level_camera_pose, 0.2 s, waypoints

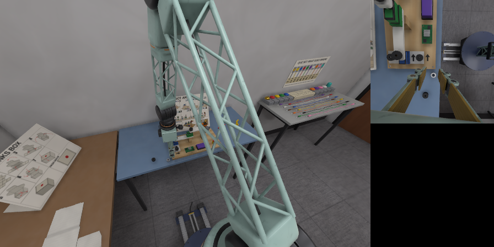R -93 738 551, 1 100 0, 19 0 -98, 44. Base. Camera 826, 0 66 75, 100 0 0
R477684388501600500519500402044 B500500500

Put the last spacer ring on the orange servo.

R470692384500600500530500405044
